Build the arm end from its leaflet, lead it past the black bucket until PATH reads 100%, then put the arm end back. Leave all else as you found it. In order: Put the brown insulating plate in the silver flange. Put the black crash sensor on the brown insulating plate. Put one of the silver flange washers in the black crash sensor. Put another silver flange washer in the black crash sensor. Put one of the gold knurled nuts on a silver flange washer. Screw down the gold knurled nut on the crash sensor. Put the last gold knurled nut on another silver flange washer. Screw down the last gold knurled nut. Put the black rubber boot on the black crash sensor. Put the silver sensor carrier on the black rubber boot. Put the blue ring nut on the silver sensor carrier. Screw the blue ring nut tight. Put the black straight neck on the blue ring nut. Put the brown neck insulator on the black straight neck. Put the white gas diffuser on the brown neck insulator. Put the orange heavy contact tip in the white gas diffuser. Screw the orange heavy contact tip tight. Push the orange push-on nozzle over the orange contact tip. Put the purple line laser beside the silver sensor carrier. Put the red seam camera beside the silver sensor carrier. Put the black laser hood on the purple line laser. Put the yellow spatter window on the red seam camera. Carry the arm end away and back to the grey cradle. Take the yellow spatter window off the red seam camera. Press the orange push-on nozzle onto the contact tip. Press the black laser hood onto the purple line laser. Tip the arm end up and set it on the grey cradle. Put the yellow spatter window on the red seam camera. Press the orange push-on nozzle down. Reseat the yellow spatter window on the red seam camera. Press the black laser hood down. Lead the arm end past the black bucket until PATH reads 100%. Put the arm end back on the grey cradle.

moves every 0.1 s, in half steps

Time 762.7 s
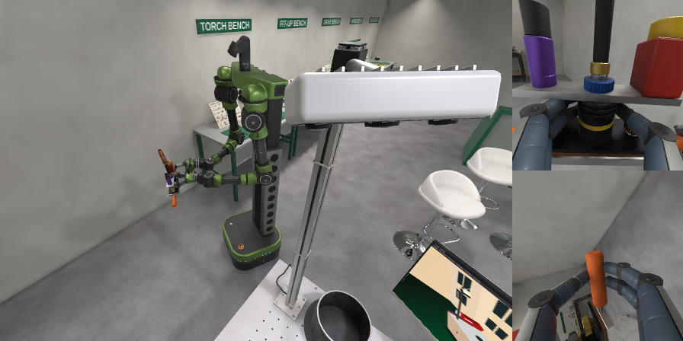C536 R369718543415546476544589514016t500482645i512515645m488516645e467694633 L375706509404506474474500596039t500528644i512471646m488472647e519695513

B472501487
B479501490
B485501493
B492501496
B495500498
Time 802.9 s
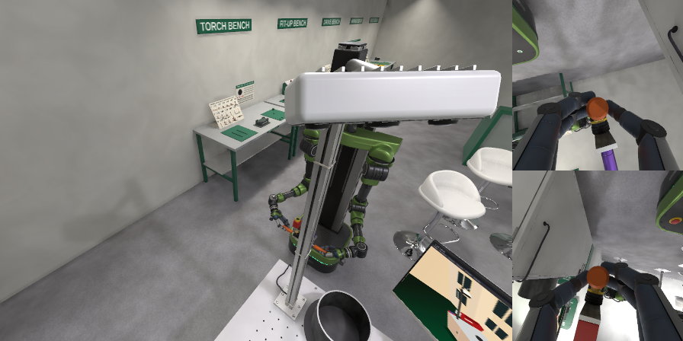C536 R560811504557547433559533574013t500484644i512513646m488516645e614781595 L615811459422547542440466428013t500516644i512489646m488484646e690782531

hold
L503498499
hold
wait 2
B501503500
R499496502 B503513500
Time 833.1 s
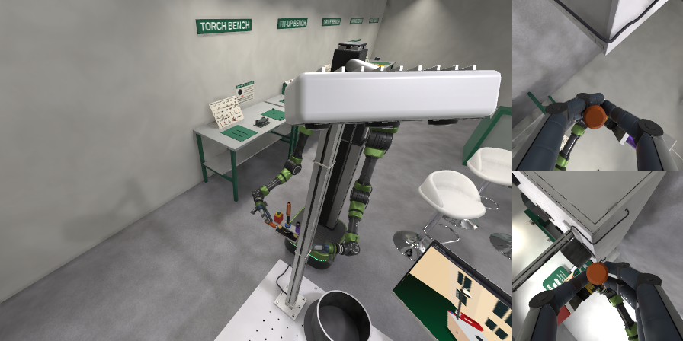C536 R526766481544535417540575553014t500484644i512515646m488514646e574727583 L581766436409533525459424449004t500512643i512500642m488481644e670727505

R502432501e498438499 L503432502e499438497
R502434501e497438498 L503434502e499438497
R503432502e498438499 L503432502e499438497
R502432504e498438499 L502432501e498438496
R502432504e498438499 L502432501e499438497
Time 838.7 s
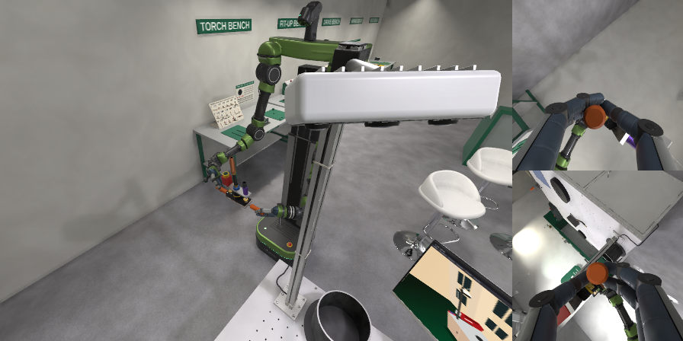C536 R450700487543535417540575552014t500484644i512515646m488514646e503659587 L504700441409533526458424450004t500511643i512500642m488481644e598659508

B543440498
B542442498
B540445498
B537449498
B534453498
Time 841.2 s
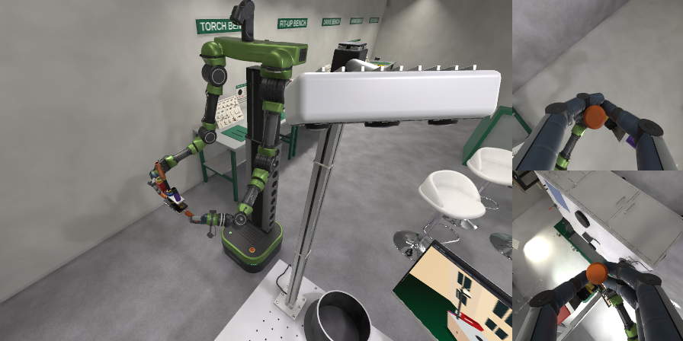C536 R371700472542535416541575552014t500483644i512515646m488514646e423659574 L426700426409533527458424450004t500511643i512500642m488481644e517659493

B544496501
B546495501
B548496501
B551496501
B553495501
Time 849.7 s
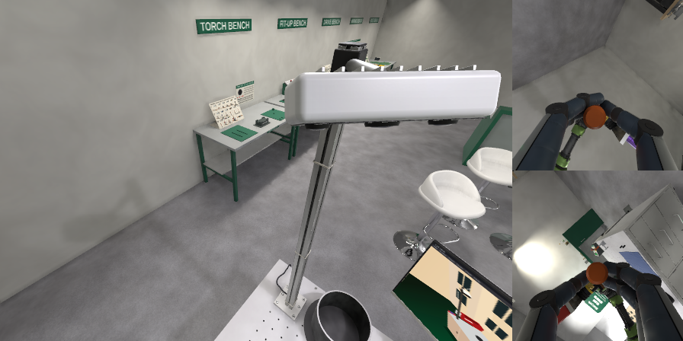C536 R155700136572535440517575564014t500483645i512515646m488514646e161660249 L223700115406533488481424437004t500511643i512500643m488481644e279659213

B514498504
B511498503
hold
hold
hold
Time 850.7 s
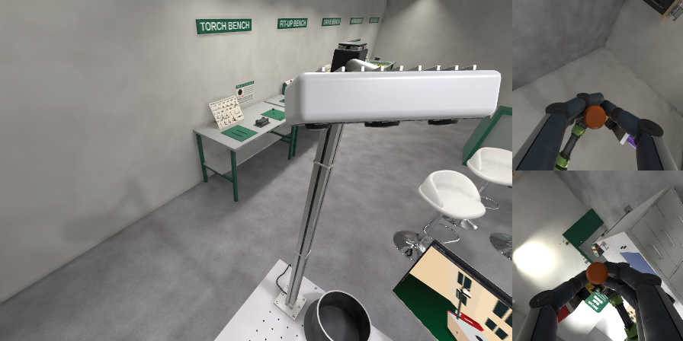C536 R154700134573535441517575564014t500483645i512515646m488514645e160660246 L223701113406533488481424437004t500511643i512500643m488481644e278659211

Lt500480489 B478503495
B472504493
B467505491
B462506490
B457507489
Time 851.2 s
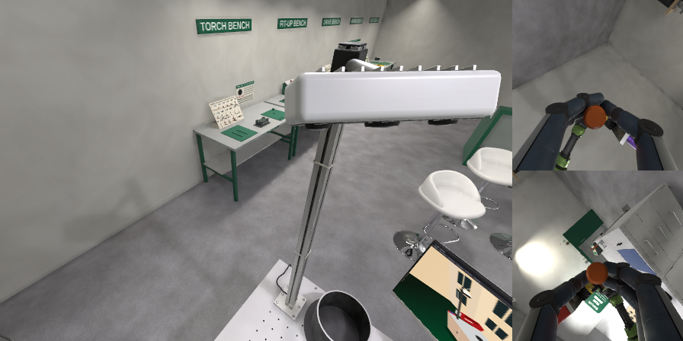C536 R158700152571535438519575563014t500483645i512515646m488514646e166660262 L226700129406533491480424438004t500512643i512500643m488481644e283659223

B452508488
B448509487
B443510486
B439511484
B436511483
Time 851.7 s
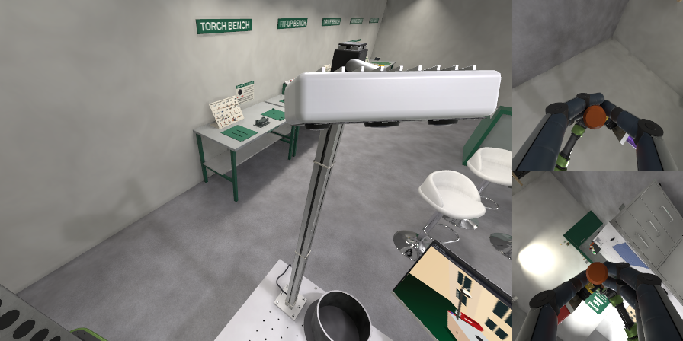C536 R165700181568535435522575562014t500483645i512515646m488514645e178660290 L231700155406533496477424439004t500512643i512500643m488481644e293659246

B433511483
B430512483
B428513482
B426513481
B424513480
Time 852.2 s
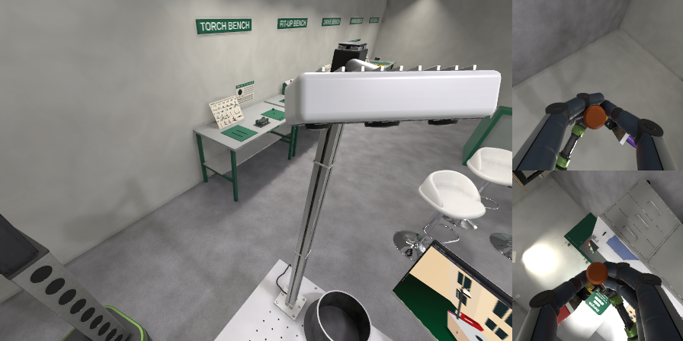C536 R176700218563535431526575561014t500483645i512515646m488514645e196660325 L241700188405533502473424441004t500512643i512500643m488481644e308659274

B422513480
B422514480
B422514480
B422514480
B423513480
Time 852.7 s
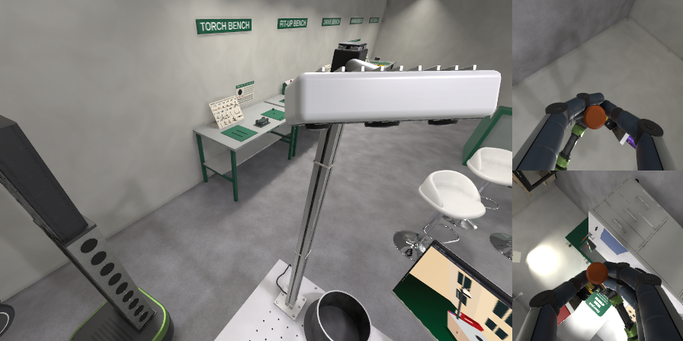C536 R191700259558535426530575559014t500483645i512515646m488514645e218660364 L254700224406533508469424443004t500512643i512500643m488481644e327659304

B424513481
B426513481
B427513481
B429512482
B432511483
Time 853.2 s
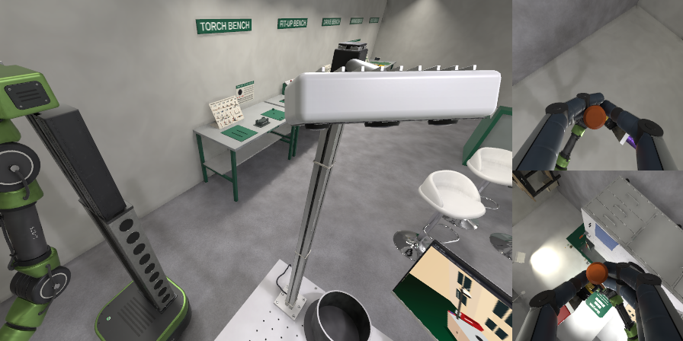C536 R208700295553535423534575557014t500483645i512515646m488514645e242660398 L268700256407533515465424445004t500512643i512500643m488481644e346659332

B436511484
B439511484
B443510485
B447509486
B452508488
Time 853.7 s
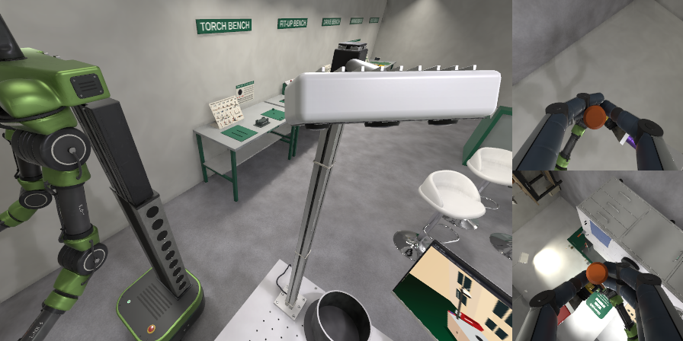C536 R223700323549535420537575555014t500483645i512515646m488514646e263659425 L281700281407533520462424447004t500511643i512500643m488481644e363659353

B456507489
B461506490
B466506491
B472505493
B477504495
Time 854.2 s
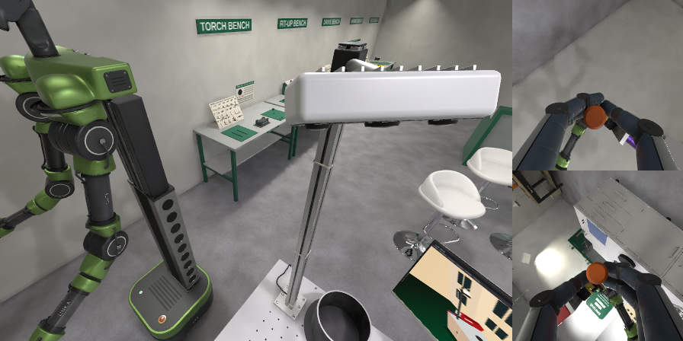C536 R233700340546535418538575554014t500483645i512515646m488514646e277659441 L289700296408532522461424448004t500511643i512500643m488481644e375659366

B483502496
B489502497
hold
B497500499
B493499498
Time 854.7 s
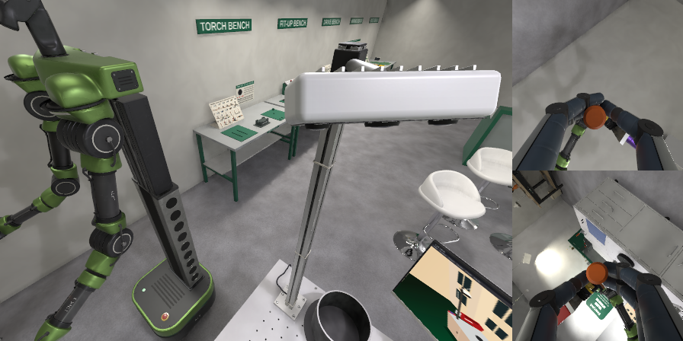C536 R235700343546535418539575553014t500483645i512515646m488514645e281659446 L291700299408533523460424448004t500512643i512500643m488481644e378659369

B487499496
B481499493
B475499491
B468499490
B462499488
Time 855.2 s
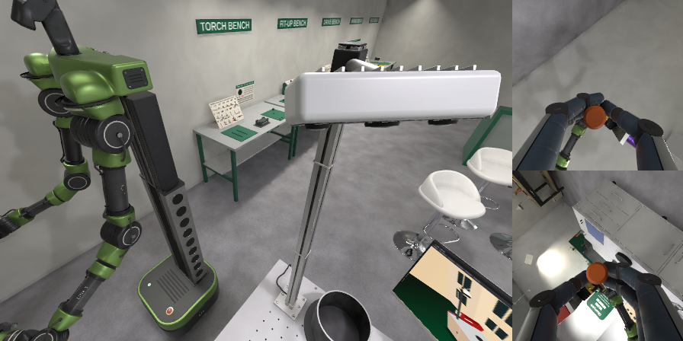C536 R240700357543535417540575552014t500483645i512515646m488514645e288660457 L295700311409533526459424450004t500512643i512500643m488481644e383660378

B458498486
B453498484
B448498483
B443498481
B440498480
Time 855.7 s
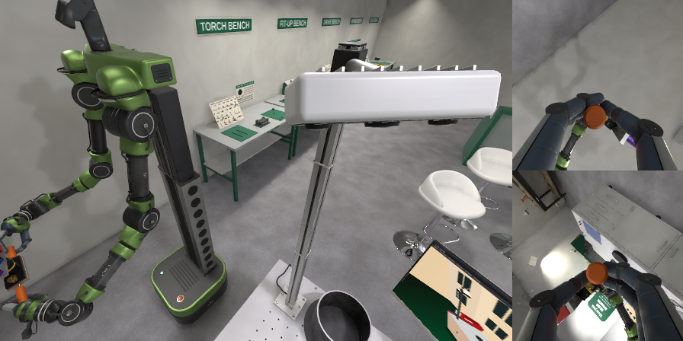C536 R250700385538535414544575550014t500483645i512515646m488514645e303660480 L302700336411533531455424452004t500512643i512500643m488481644e394659396

B436498479
B432498478
B429498476
Lt500480490i500502499 B427498475
B425498475
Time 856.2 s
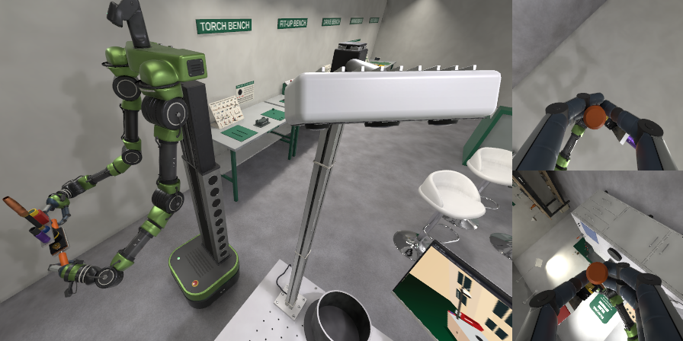C536 R267700422531535411547575546014t500483645i512515646m488514645e327660512 L315700369414533539452424456004t500512643i512500643m488481644e411659421

B423497475
B422497474
B421498474
B421498474
B421498474
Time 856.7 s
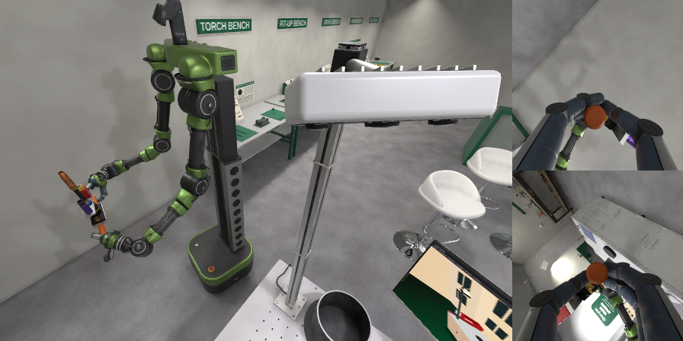C536 R290700462523534409552575541014t500483645i512515646m488514645e358660546 L333700405418533546448424461004t500512643i512500643m488481644e433659447

B423498474
B424498475
B426498476
Rm500480491 B428498476
B431498477
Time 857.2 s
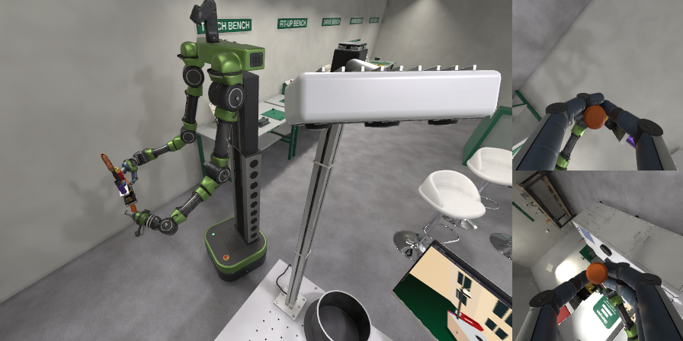C536 R316700498515535407555575537014t500483645i512515646m488514645e391660576 L353700437422533553445424465004t500512643i512500643m488481644e457659471

B434497478
B437498479
B441498480
B446498482
B451498484
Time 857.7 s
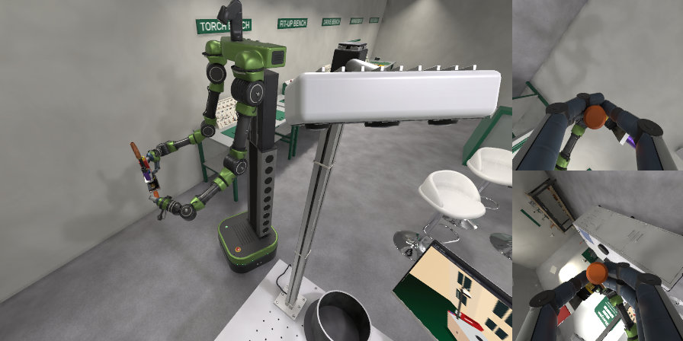C536 R338700525508534406557575533014t500483645i512515646m488514646e419659598 L371700462426532559443424469004t500512643i512500643m488481644e477659489

B456499486
B461499487
B466498489
B472498490
B478499493
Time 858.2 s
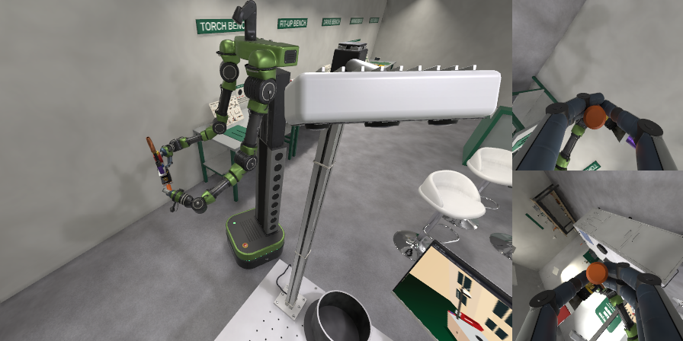C536 R352700540504535406559575530014t500483645i512515646m488514645e438659611 L383700476428532562441424472004t500512643i512500643m488481644e491659499

B484500495
B490500497
B496499498
B496498497
B490495494
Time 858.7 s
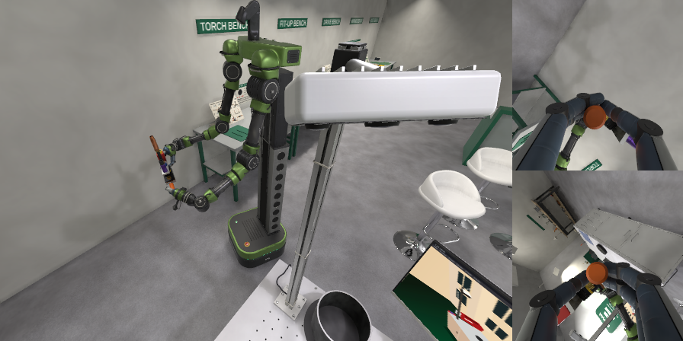C536 R355700544503535406559575530014t500483645i512515646m488514645e442659614 L384700479429532563441424472004t500512643i512500643m488481644e494659501

B482492490
B474489486
B467486482
B460483478
B454481474
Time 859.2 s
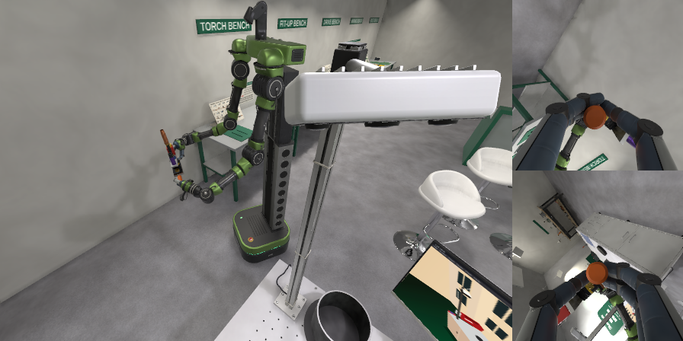C536 R366700566497535406561575526014t500483645i512515646m488514645e456660629 L391700500433532567439424476004t500512643i512500643m488481644e501660514

B449479471
B444477468
B440476466
B436475464
B433473462
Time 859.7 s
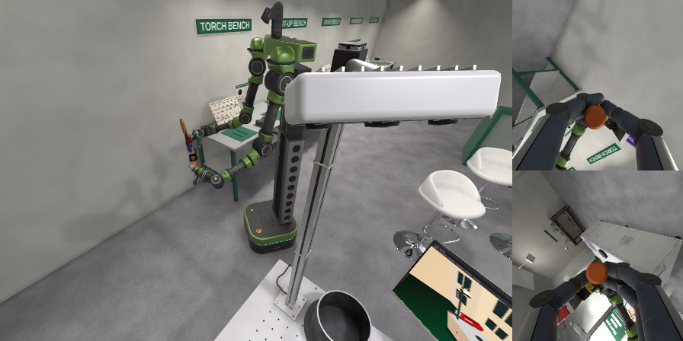C536 R388700606486535407564575519014t500483645i512515646m488514645e484660656 L405700537442533574437424483004t500512643i512500643m488481644e516659537

B431472461
B429471460
B429471460
B429472460
B431473461
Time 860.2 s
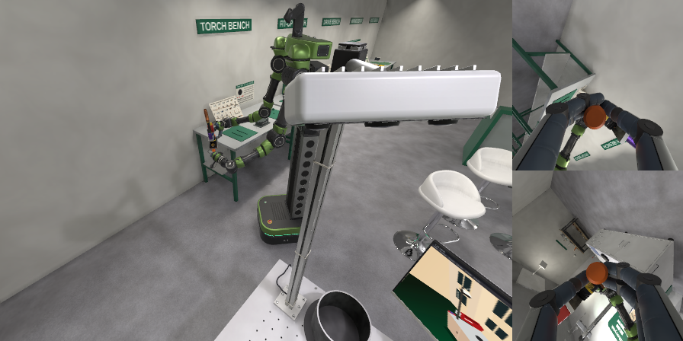C536 R421700651473534410565575509014t500483645i512515646m488514645e522660686 L428700580453533582435424493004t500512643i512500643m488481644e537659564

B433473462
B436474464
B439475466
B444477469
B449479471
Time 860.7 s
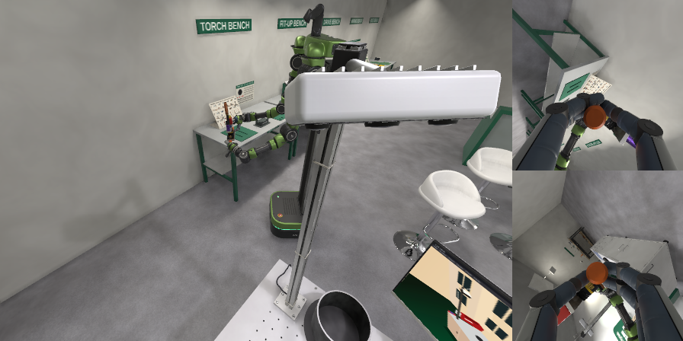C536 R455700685462534414566575501014t500483645i512515646m488514645e560660708 L454700613463533587435424501004t500512643i512500643m488481644e560659584

B454481474
B460483477
B467486482
B474489485
B481492489
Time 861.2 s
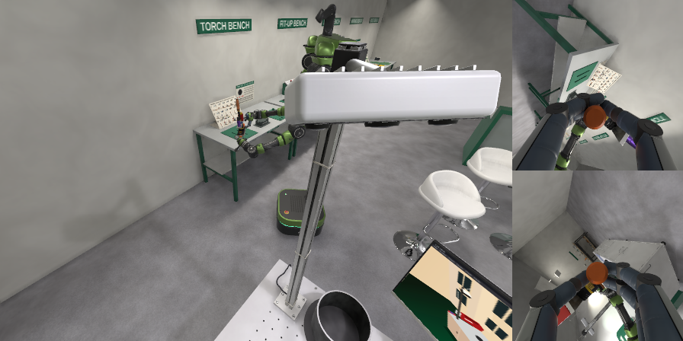C536 R476700702456534417566575497014t500483645i512515646m488514646e584659719 L469700631469533589435424505004t500511643i512500643m488481644e574659596

B489495493
B496497497
B500494495
B501486488
B501476479
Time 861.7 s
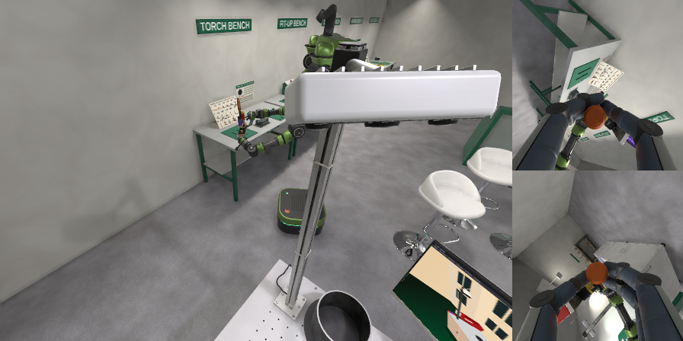C536 R478700709454535418566575495014t500483645i512515646m488514645e589659723 L470701638472532590435424507004t500511643i512500643m488481644e576659600

B501466471
B500458463
B500450457
B499444451
B500439447
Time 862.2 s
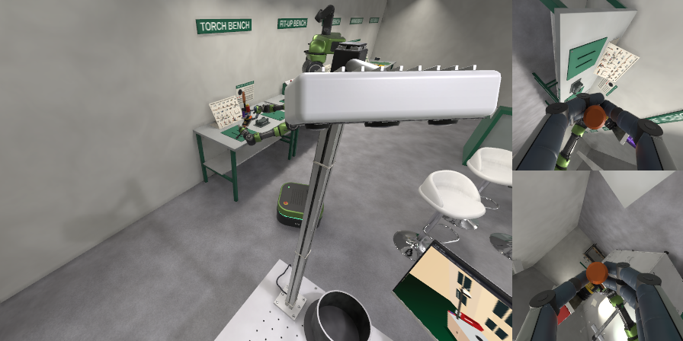C536 R491700755443535426564575485014t500483645i512515646m488514645e602660749 L473700686485533593437424516004t500511643i512500643m488481644e572659629

B499436443
B499433441
B499431439
B499431439
B499433441
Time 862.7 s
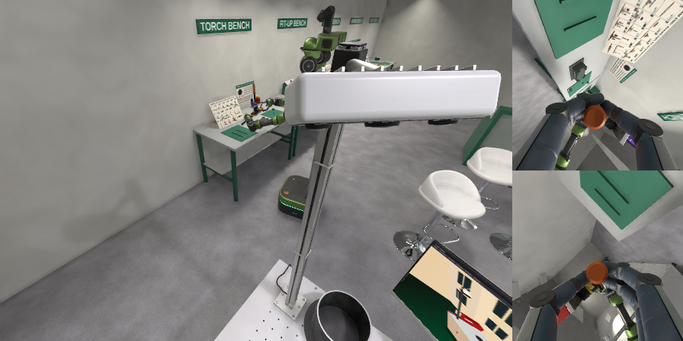C536 R520700815428535440560575472014t500483645i512515646m488514645e627660786 L488700752505533594442424529004t500512643i512500643m488481644e573659675

B499435443
B499439447
B499445451
B500452457
B501459463
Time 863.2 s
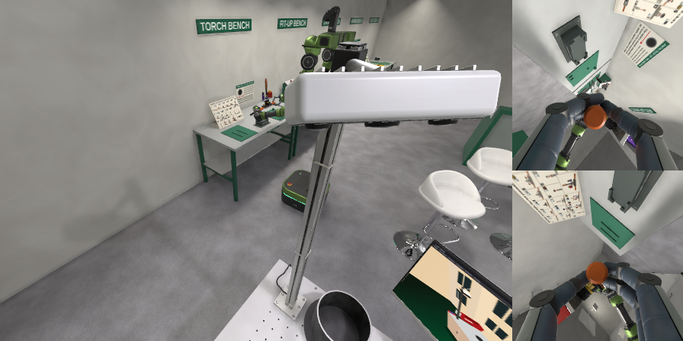C536 R555700860419534453554575462014t500483645i512515646m488514645e655660813 L511700803522533592448424539004t500512643i512500643m488481644e582659713

R498492492500500500500 B501467471
R499494494 B500476479
B500486488
hold
hold
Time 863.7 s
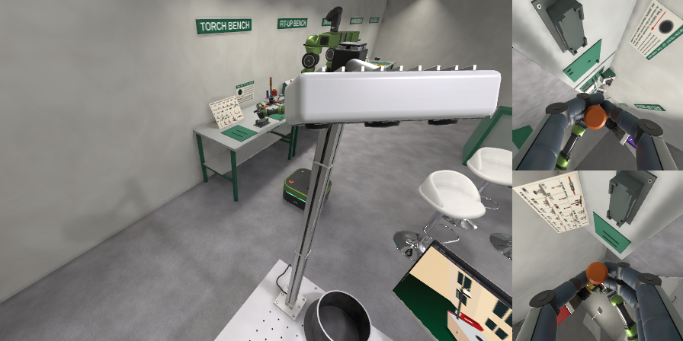C536 R566700872416534457552575459014t500483645i512515646m488514646e666660822 L520700817527533591450424542004t500512643i512500643m488481644e586659727

hold
hold
hold
hold
hold
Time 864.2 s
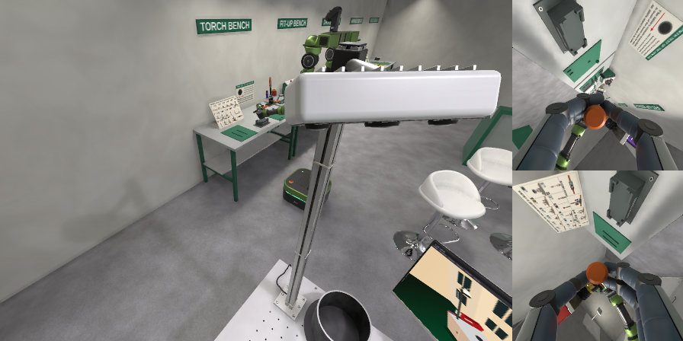C536 R565700871417534457552575459014t500483645i512515646m488514646e666659822 L519700817527533591450424542004t500512643i512500643m488481644e586659727

hold
hold
hold
hold
R504502498e498508503 L502502497e496508502
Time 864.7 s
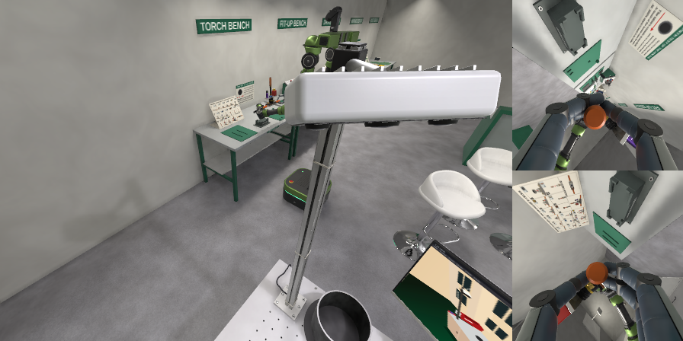C536 R565700871417534457552575459014t500483645i512515646m488514645e666660822 L519700816526532591450424542004t500512643i512500643m488481644e586659727

R506516499e498520503 L504516498e496520502
R506534499e498536503 L504534498e496536502
R503550499e495548507 L504550498e493548503
R503560499e494554508 L502560497e492554504
R501560498e495556507 L502560497e493556503
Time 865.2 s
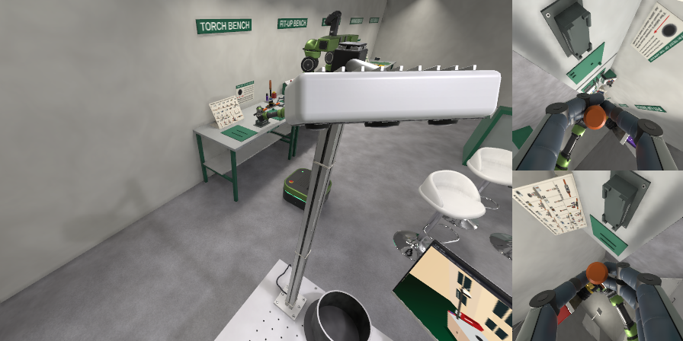C536 R566709871417534457552575459014t500483645i512515646m488514645e666666822 L519709817527532591450424542004t500512643i512500643m488481644e586666727

R504556498e497556505 L502556497e493556503
R504554498e498556503 L502554497e496556502
R504552498e498556503 L502552497e496556502
R504550498e499558502 L502550497e497558501
R504552498e498558503 L502552497e496558502
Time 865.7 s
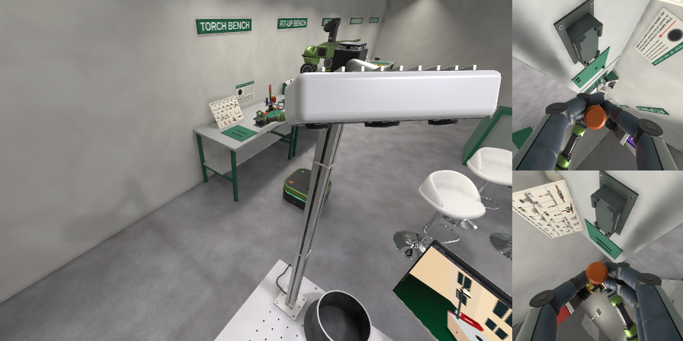C536 R565720871417534457552575459014t500483645i512515646m488514646e666676822 L519720816527532591450424542004t500512643i512500643m488481644e585676727

R504552498e498558503 L502552497e496558502
R504552498e499558502 L502552497e497558501
R504552498e499558502 L502550497e497558501
R504550498e499558502 L502550497e497558501
R504550498e499558502 L502550497e497558501
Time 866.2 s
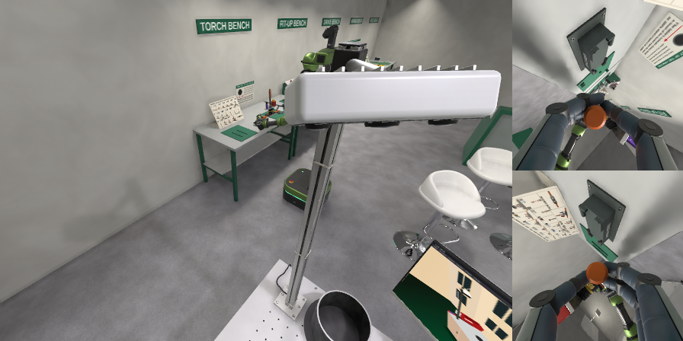C536 R566731871417534457552575459014t500483645i512515646m488514645e666687822 L519731816527532591450424542004t500512643i512500643m488481644e585687727

R503546499e500558500 L502546497e500558500
R503536499e501556498 L501536498e503556499
R503522499e500540500 L501522498e500540500
hold
hold
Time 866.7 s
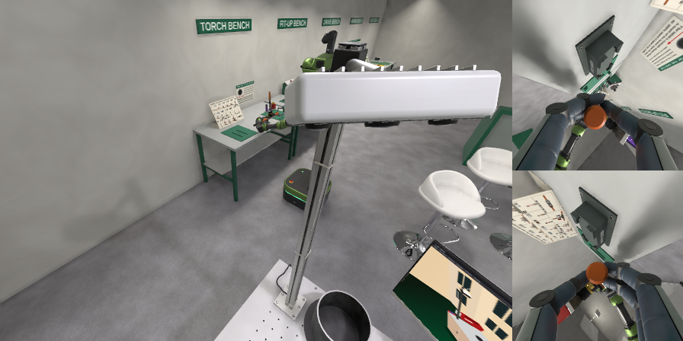C536 R565737871417534457552575459014t500483645i512515646m488514645e666697822 L519737817527532591450424542004t500512643i512500643m488481644e586697727

hold
hold
B502500500
B510500500
B523500500
B536500500
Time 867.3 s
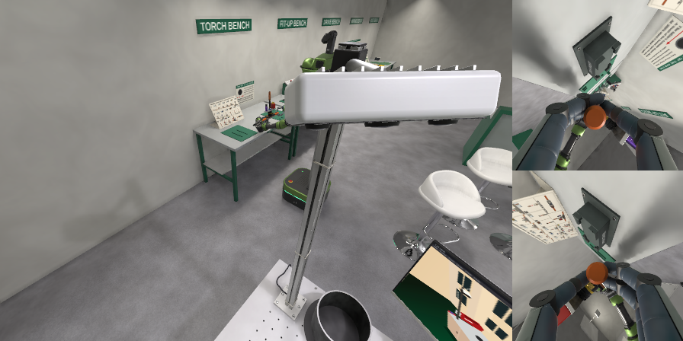C536 R563737873416534457552575459014t500484645i512515646m488514646e663697825 L517737818526532591450424541004t500511643i512500643m488481644e583697730

B545500500
L496500502 B549500500
B546500500
B538500500
B526500500
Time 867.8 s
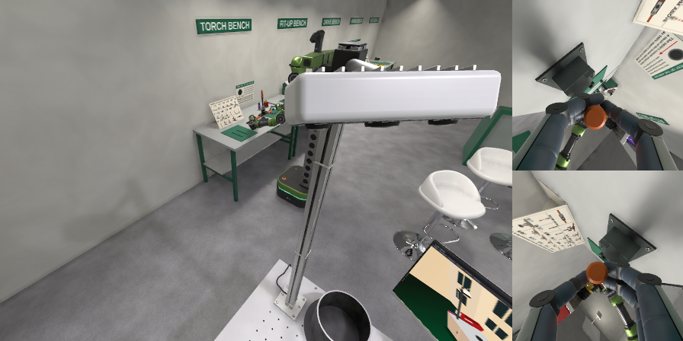C536 R544738889417535457552574459014t500483645i512515646m488514645e646697839 L498738834527533591450425542004t500512643i512500643m488481644e566697744

B512500500
hold
hold
hold
hold
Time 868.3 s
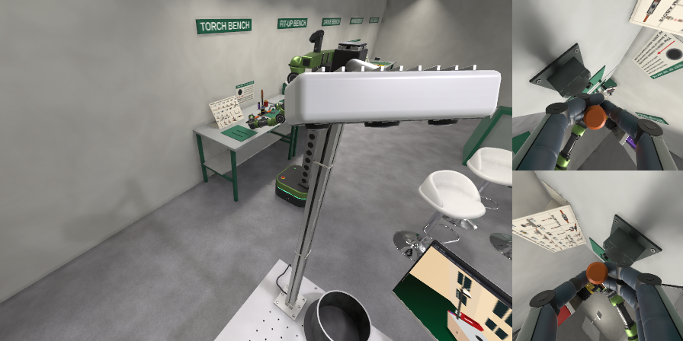C536 R544737889416534457552575459014t500483645i512515646m488514646e644697840 L498737835526532591450424542004t500511643i512500643m488481644e564697746

hold
hold
hold
hold
R505504496501500503500 L505504496503498502500
